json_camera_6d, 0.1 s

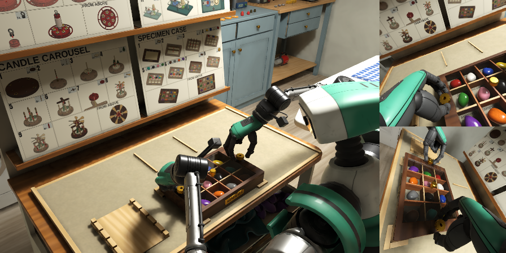R 167 94 1109, -1 86 50, -99 5 -12, 33, tips 15 23 124, 23 71 126, 6 71 126, -10 40 66, -21 40 59. L -24 176 963, 19 69 70, 72 39 -58, 20, tips 15 -29 124, 24 -63 125, 7 -65 125, -10 -43 56, -22 -42 51. Base. Camera 709, 1 -86 -50
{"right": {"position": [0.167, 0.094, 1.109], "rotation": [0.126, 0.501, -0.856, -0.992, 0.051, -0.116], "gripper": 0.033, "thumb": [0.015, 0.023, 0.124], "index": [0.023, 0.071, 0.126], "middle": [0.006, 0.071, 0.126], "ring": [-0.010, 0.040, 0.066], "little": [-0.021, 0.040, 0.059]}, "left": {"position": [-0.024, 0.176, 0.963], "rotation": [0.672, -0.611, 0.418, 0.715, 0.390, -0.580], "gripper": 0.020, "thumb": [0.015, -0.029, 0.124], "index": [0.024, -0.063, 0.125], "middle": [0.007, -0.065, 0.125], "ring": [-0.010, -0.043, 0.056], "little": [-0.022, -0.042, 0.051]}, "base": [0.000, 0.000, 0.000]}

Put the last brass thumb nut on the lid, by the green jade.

{"right": {"position": [0.167, 0.094, 1.109], "rotation": [0.126, 0.501, -0.857, -0.992, 0.051, -0.116], "gripper": 0.033, "thumb": [0.015, 0.023, 0.124], "index": [0.023, 0.071, 0.126], "middle": [0.006, 0.071, 0.126], "ring": [-0.010, 0.041, 0.066], "little": [-0.021, 0.040, 0.059]}, "left": {"position": [-0.024, 0.176, 0.963], "rotation": [0.783, -0.543, 0.304, 0.576, 0.448, -0.684], "gripper": 0.004, "thumb": [0.015, -0.039, 0.122], "index": [0.023, -0.055, 0.123], "middle": [0.007, -0.060, 0.124], "ring": [-0.010, -0.043, 0.055], "little": [-0.021, -0.042, 0.051]}, "base": [0.000, 0.000, 0.000]}
